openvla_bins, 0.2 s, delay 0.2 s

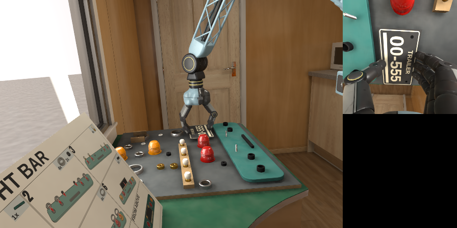R 119 55 1055, 8 96 25, -100 8 1, 72, tips 0 -49 176, 30 46 178, 0 46 178, -30 46 178. Base. Camera 381, -9 -96 -26

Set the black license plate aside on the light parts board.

128 130 129 128 128 128 96 128 128 128 128 128 128 128 128 128 128 128 128 128 128 128
